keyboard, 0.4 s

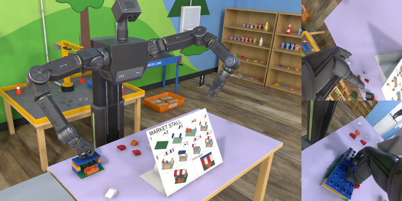R -293 805 1210, -2 100 1, 75 1 66, 7, tips 15 26 89, 15 53 90, 5 37 55, -8 34 49, -18 32 47. L 377 564 1523, -57 60 -56, -1 -69 -73, 81, tips 13 10 103, 18 -89 104, 3 -90 105, -11 -90 102, -24 -88 86. Base. Camera 865, 1 37 93, 100 -3 0

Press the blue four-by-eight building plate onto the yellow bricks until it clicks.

R> f4 x3
